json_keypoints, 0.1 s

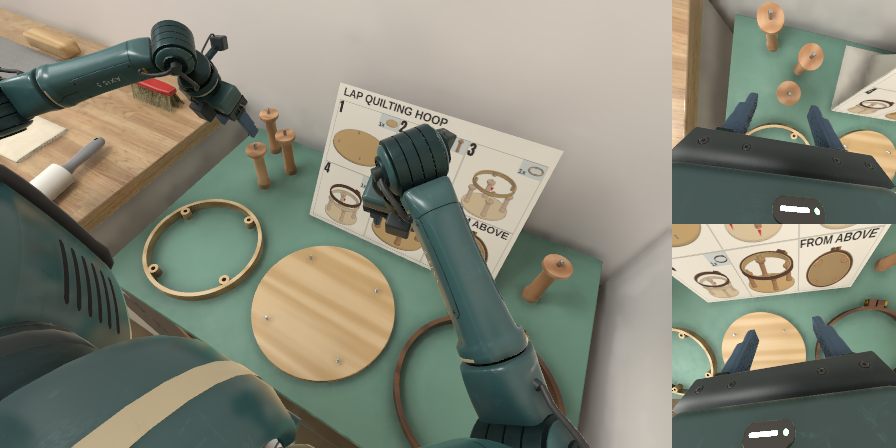R 465 -198 208, 33 4 -94, 12 -99 0, 76. L 544 212 199, 39 0 -92, -4 -100 -1, 70. Base. Camera 121 -280 658, 52 31 -80, 50 -86 -1
{"right": {"points": [425.2, -203.1, 321.5, 459.0, -150.5, 208.3, 470.9, -245.7, 208.3]}, "left": {"points": [497.3, 212.4, 309.5, 542.3, 167.2, 198.3, 545.5, 257.2, 199.5]}, "base": [0.0, 0.0, 0.000]}

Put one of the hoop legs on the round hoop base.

{"right": {"points": [446.3, -251.7, 312.1, 484.8, -202.6, 198.9, 487.5, -298.5, 198.9]}, "left": {"points": [548.4, 229.7, 291.9, 601.0, 186.8, 183.2, 599.4, 276.8, 184.2]}, "base": [0.0, -0.1, 0.000]}
